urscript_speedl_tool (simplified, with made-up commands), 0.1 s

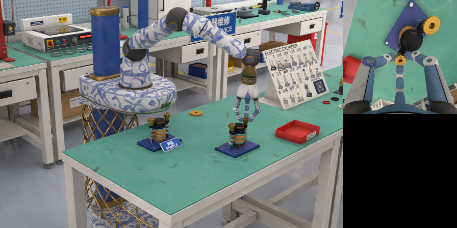R 313 721 1889, -1 100 0, -77 0 64, 26, tips 0 -20 146, 19 11 147, -18 11 147. Base. Camera 848, 0 35 94, 100 -1 0

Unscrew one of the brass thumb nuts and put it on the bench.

speedl(in_tool([0.003, 0.002, 0.010, -0.02, -0.01, 2.19]), a=5)
rq_move(201)
set_thumb([0.000, -0.021, 0.001])
set_index([0.028, 0.018, 0.003])
set_middle([-0.019, 0.010, 0.001])
set_base([0.000, 0.000, 0.00])
